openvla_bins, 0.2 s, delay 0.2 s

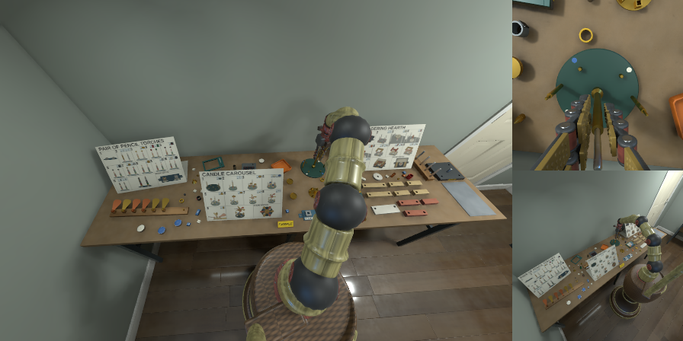R 395 -90 1098, 0 61 80, -97 18 -15, 18. Base. Camera 938, 0 -61 -79

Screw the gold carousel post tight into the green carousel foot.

128 128 128 128 78 63 34 128 128 128
